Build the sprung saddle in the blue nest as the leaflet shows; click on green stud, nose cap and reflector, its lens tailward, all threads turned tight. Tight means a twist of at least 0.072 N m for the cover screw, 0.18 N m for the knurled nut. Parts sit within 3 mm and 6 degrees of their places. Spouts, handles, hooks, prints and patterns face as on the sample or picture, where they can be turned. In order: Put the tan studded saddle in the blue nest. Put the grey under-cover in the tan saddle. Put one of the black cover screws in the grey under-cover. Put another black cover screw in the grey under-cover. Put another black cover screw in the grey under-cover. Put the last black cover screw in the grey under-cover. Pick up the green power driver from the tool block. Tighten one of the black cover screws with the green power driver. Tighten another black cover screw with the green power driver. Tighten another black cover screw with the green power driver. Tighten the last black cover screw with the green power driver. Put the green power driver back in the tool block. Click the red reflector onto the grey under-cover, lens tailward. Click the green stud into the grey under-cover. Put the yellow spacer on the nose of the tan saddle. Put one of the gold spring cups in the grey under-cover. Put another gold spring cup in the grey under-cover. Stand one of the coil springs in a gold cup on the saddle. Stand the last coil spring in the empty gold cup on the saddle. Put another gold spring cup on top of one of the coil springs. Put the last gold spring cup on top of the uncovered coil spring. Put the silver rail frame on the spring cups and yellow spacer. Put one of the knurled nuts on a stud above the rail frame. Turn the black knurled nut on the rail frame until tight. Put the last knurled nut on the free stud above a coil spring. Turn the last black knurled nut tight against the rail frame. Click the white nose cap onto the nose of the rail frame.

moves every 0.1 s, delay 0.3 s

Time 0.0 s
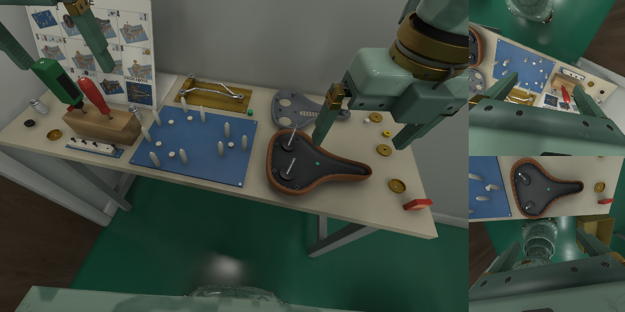C556 R543562297500600500600500493110e612518278 L437543317499600500400499507110e380507279

hold
R500497499 L500497499
R500491499e500489496 L500491498e501487495
R500484499501500500500e499479493 L500484498501500500500e501477492
R500478497e499472491 L500477498e502470491
R500474497e498471491 L500474498e504469491
R500475500e498474493 L500475499e504472493
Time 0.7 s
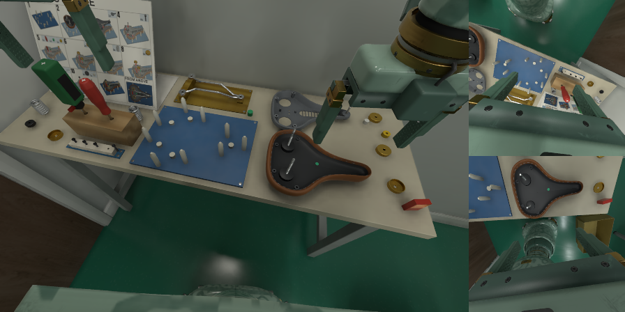C556 R543561298500600501600500493110e612519278 L437542318499600500400499507110e380507278

R500477501e498476493 L500477500e503475494
R500478500e498475493 L500478500e503475494
R500480498e498478494 L500480499e503477495
R500481499e498479495 L501481500e503479496
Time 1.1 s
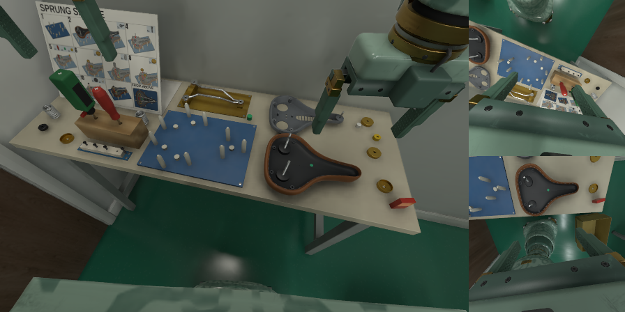C556 R544560302500600501600500493110e612516279 L438541322499600501400499507110e382504279

R500482501e498480495 L500483500e502480496
R499482500e498480495 L500483500e502480496
R499484499e499482496 L500484500e502481497
R500483500e499481496 L500482500e502480497
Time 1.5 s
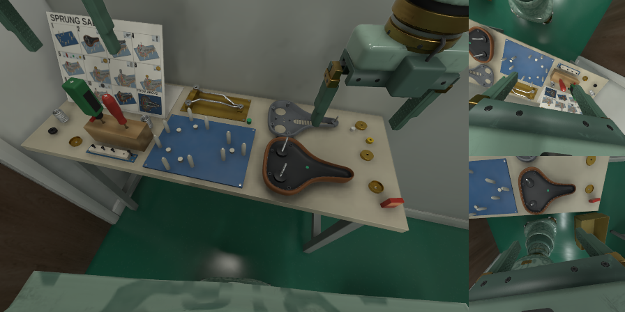C556 R544559305500600501600500493110e611514280 L438541325499600501400499507110e384502280

R500481501e499478495 L500480500e503477496
R500483500e499479495 L500483500e503478497
R500488500e499482496 L500489500e501482498
R500495500499500500500e500490498 L500496501e501489499
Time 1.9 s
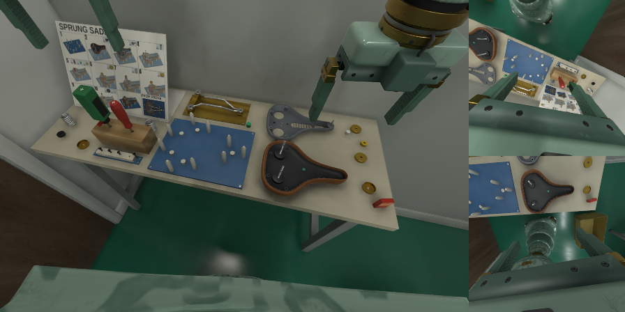C556 R544560309500600501600500493110e611514281 L438541329499600501400499507110e385501282

L500499501499500500500e501497500
hold
hold
hold
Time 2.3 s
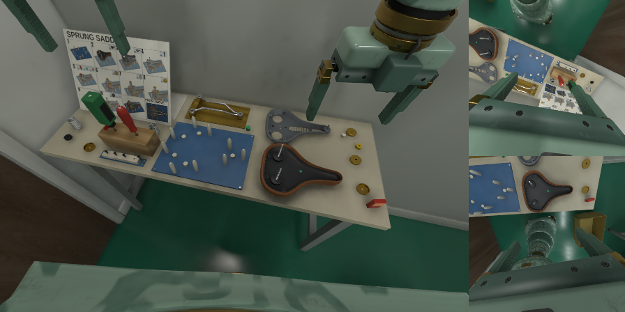C556 R544563311500600500600500493110e610513282 L438544331499600500400499507110e386500283

hold
B502502499
B505504497
B509508495
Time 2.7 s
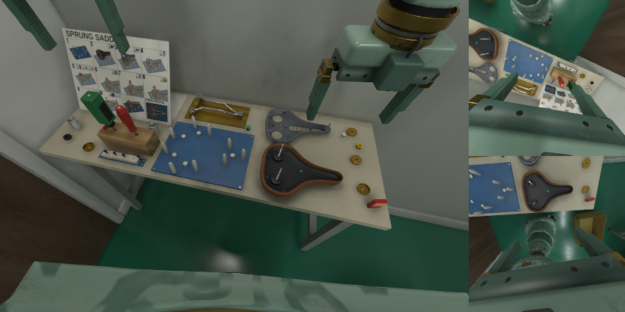C556 R544562311500600500600500493110e610513281 L438543331499600500400499507110e386500283

B512511493
B515514491
B518516490
B521518489
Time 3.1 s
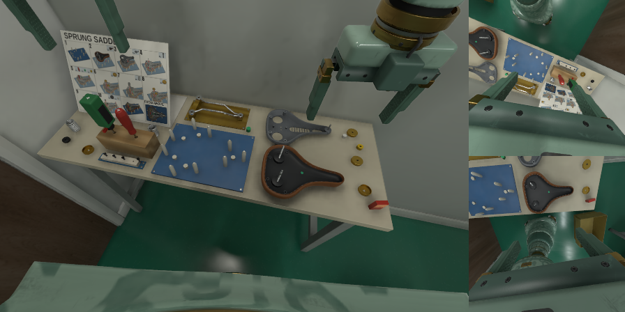C556 R544562311500600500600500493110e611513281 L438543331499600500400499507110e386500282

L500500500 B523520487
B525522486
B527524485
B528524485
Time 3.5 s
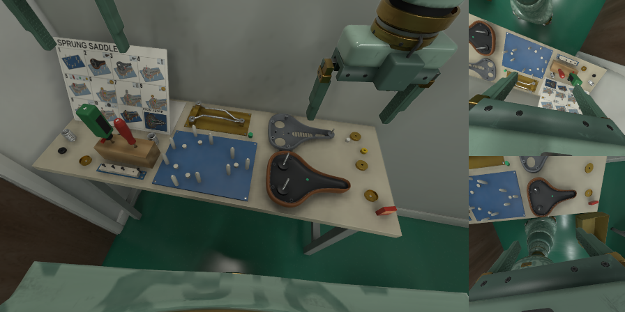C556 R544562311500600500600500493110e611513281 L438543331499600500400499507110e387500281

B528524484
B527524484
B526524485
B526523486
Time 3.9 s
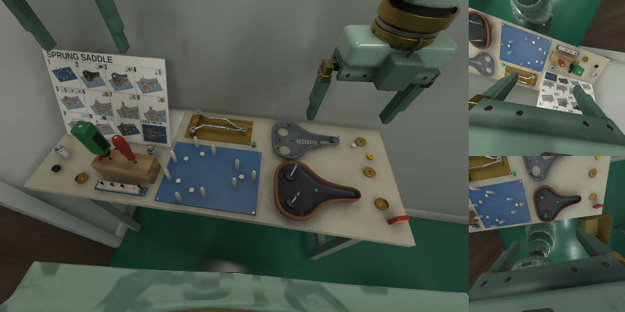C556 R544562311500600500600500493110e611513280 L438543331499600500400499507110e387500281

B524521487
R501500500 B522520487
B520518489
B517515490
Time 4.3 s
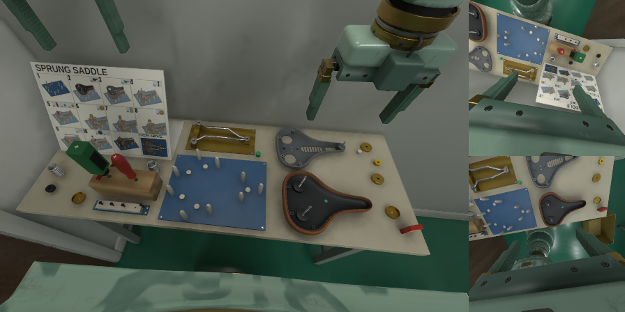C556 R544562311500600500600500493110e611513280 L438543331499600500400499507110e387500281

B514512492
B511510494
B507507496
B504503498
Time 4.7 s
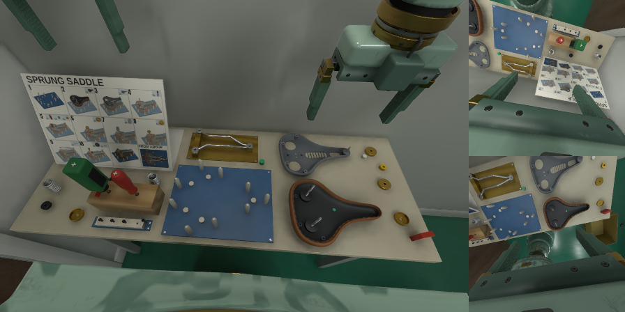C556 R544562311500600500600500493110e611513281 L438544331499600500400499507110e387500282

hold
hold
hold
hold
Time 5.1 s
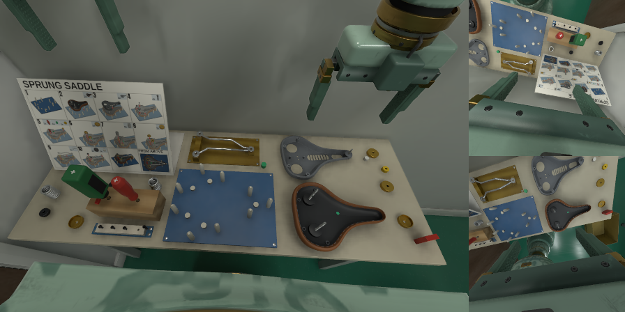C556 R544562311500600500600500493110e611513281 L438544331499600500400499507110e386500283

L499500499
R501504499500503500500 L495504494500501500500
R502509498500506500500 L490509488501503500460
R502515496500511500500 L481517479501505500460
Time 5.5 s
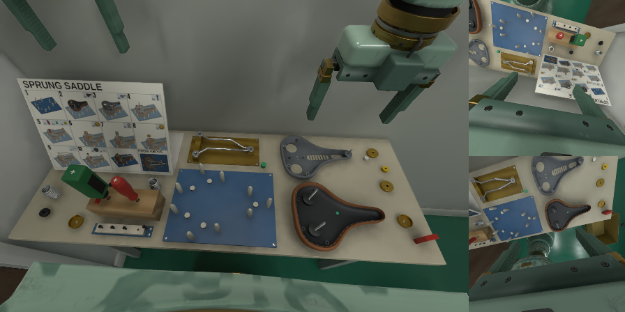C556 R544562311500600500600500493110e611513281 L438543331499600500400499507110e386500283

R502521494500515500500 L474524471501507500460
R503525494500517500500 L470528467501509499460
R504525495500518500500 L469528466501509499475
R504526495500519500500 L469528466501509500500
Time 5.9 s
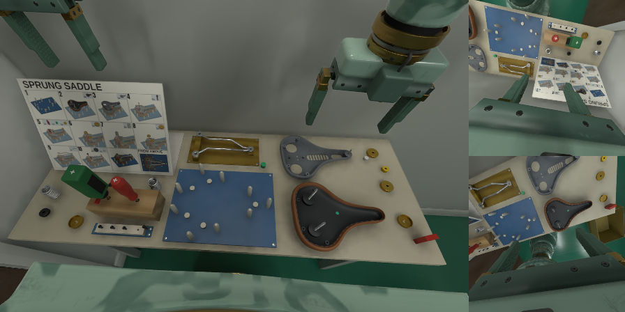C556 R545567310500600500598500481110e611515281 L432549324499600501401499512055e380504279

R504526494500518500500 L470529466501508500500
R504526494500518500500 L469529466501508500500
R504525495500518500500 L469528466501509500500
R504525495500518499500 L470528466501509500500
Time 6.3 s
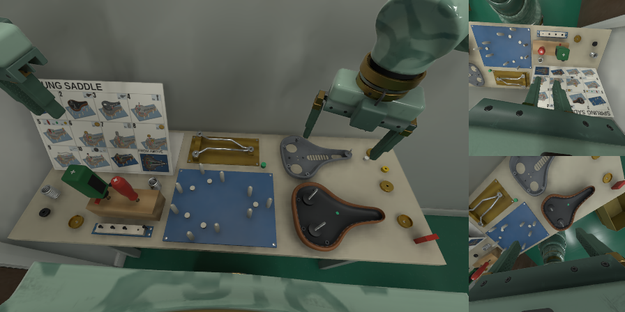C556 R546579307500600500589500455110e614522281 L419562310501600503403500526024e366518264

R504526494500518499500 L471530467501509500500
R504526495501517500500 L477537475501509500500e503543454
R504526495501517500500 L484544483501510500500e508541462
R504526495500518500500 L492549492502510500500e510533471
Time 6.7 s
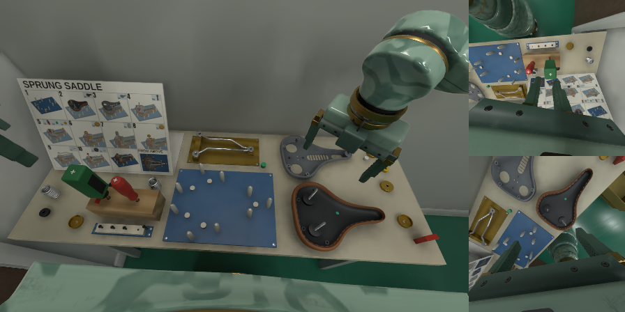C556 R548590305500600500574499433110e616530280 L406574295502600505407500538024e359537243

R504525495500518500500 L498551498502510500500e507518479
R504526495500518500500 L501554500501510499500e504508485
R504526495500518500500 L501553501502510499500e502500490
R504526495500518500500 L500553501502510499500e499493496
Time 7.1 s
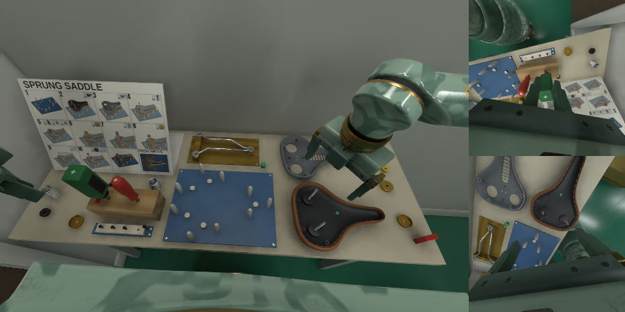C556 R550602303500600500553500415110e618537279 L401594289504600507414500551024e362555226

R504525495500518500500 L500553501502510499500e496487506
R504525495500518500500 L500552501502510499500e492477518
R503525495501517500500 L500549501502509499500e490468533
R503521496501514500500 L500540501502508499500e493473537
